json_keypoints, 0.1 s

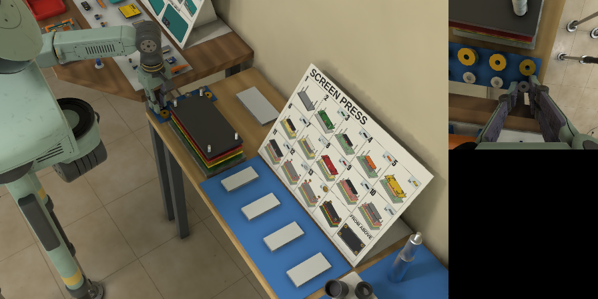R 527 232 24, 0 0 -100, -99 -17 0, 19. Camera 154 -799 1099, 32 55 -77, 86 -51 -1
{"arm": {"points": [527.1, 232.3, 143.8, 546.8, 235.9, 23.9, 507.9, 229.1, 23.8]}}

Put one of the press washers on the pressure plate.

{"arm": {"points": [527.1, 232.1, 147.8, 544.5, 235.5, 27.9, 510.1, 229.5, 27.8]}}
